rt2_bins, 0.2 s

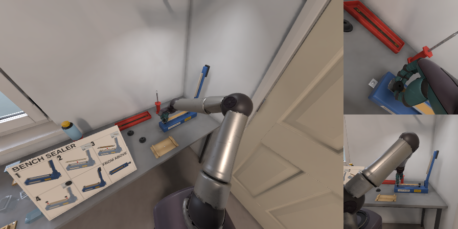R 640 -4 834, -1 0 -100, 93 37 -1, 17, tips 12 30 124, 24 62 125, 6 62 125, -10 40 58, -21 39 53. Base. Camera 21 128 1461, 71 -22 -67, -29 -96 0

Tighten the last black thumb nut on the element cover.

0 128 129 129 128 128 124 250 129 131 126 127 126 127 128 127 127 128 129 127 128 128 128 128 128 128
